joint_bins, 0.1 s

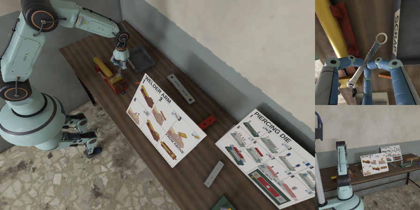R joints 5 29 91 5 56 32, 499 -32 93, -8 7 -99, 77 -63 -11, 7, tips 0 -19 133, 7 4 133, -7 5 133. Torso joints 262. Base. Camera 213 -737 930, 32 36 -88, 81 -59 6

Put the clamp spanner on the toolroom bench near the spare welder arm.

126 126 131 127 127 120 0 128 128 128 128 128 128 128 128 128 128 128 128 128
